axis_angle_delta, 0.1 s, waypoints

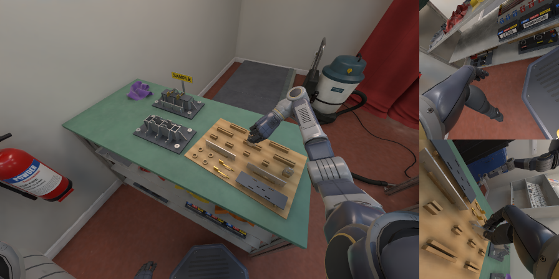R 546 -223 996, 27 46 -85, -81 59 7, 0, tips 15 40 124, 23 54 126, 6 54 125, -10 41 57, -22 41 51. L 92 271 523, 0 0 -100, -100 0 0, 96, tips 15 12 123, 21 -106 124, 4 -106 125, -13 -107 122, -28 -104 102. Base. Head -4 49. Camera 110 -5 1509, 65 -4 -76, -6 -100 0

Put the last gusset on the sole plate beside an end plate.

right position: -0.1 0.0 4.0; rotation: 0.45 0.85 -0.27 0.4; thumb: 0.3 2.2 -0.9; index: -0.2 -1.0 -0.5; middle: 0.0 -1.0 -0.5; ring: 0.0 0.2 -0.1; little: 0.0 0.1 0.0
left position: 0.0 0.0 0.0
base: 0.0 -0.1 0.0
head: -0.4 0.1
